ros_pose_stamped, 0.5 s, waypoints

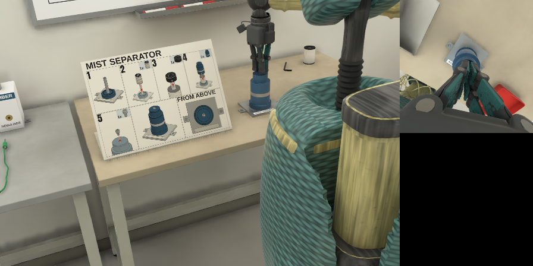R 676 -136 153, 1 0 -100, 34 -94 0, 3. Base. Camera -585 515 700, 83 -27 -49, -35 -94 -6
pose: {position: {x: 0.6763, y: -0.1362, z: 0.1533}, orientation: {x: 0.985, y: 0.171, z: 0.004, w: 0.001}}
gripper: {position: 0.0028}
base: {forward: 0.0000, left: 0.0000, turn_left: 0.000}

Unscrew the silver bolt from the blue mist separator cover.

pose: {position: {x: 0.6766, y: -0.1357, z: 0.1530}, orientation: {x: 0.984, y: 0.179, z: 0.004, w: 0.002}}
gripper: {position: 0.0189}
base: {forward: 0.0001, left: 0.0000, turn_left: 0.000}
